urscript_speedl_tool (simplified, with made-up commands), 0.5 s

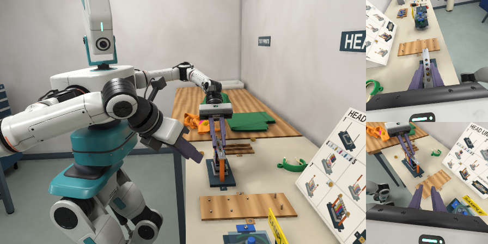R 8 279 594, 51 71 49, 70 -1 -71, 27. L 113 369 872, -1 68 -73, -100 0 1, 23. Base. Camera 489, -2 30 95, 100 6 0

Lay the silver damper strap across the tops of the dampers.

right: speedl(in_tool([0.000, 0.000, 0.000, 0.00, 0.00, 0.00]), a=5)
right: rq_move(200)
left: speedl(in_tool([0.000, 0.000, 0.000, 0.00, 0.00, 0.00]), a=5)
left: rq_move(185)
set_base([0.000, 0.000, 0.000])
